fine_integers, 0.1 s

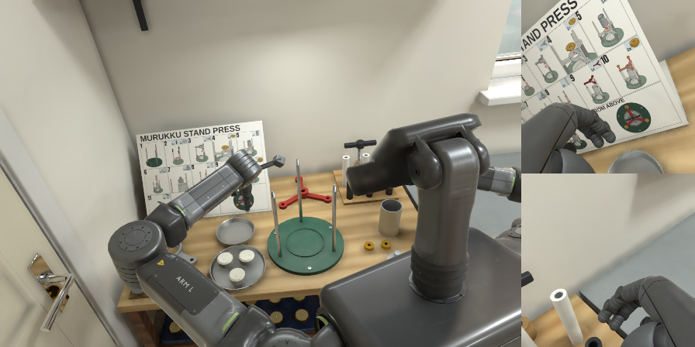R 550 -368 115, 65 12 -75, 18 -98 -1, 36, tips 15 22 124, 24 72 125, 6 72 125, -10 40 66, -21 39 60. L 622 114 140, 7 1 -100, -100 -1 -7, 55, tips 15 -13 124, 24 -82 126, 6 -86 125, -10 -40 66, -22 -39 60. Base. Camera -173 287 794, 78 -23 -58, -36 -93 -11
55028,-36774,11541,-28665,-2585,-10748,3552,1490,2159,12426,2407,7212,12512,603,7209,12490,-957,4004,6609,-2113,3912,5974,62232,11377,13959,-21910,21758,-678,5518,1498,-1338,12430,2373,-8154,12552,593,-8558,12514,-1030,-4044,6621,-2164,-3872,5953,0,0,0

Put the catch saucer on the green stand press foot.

55040,-36824,11518,-28670,-2576,-10746,3588,1517,2178,12421,2414,7232,12516,600,7217,12486,-963,3982,6667,-2088,3910,6030,62078,12389,13820,-19934,23268,-1255,3552,1492,-2328,12429,2372,-6971,12552,593,-7365,12515,-1035,-4051,6620,-2138,-3871,5932,-2,-7,-1
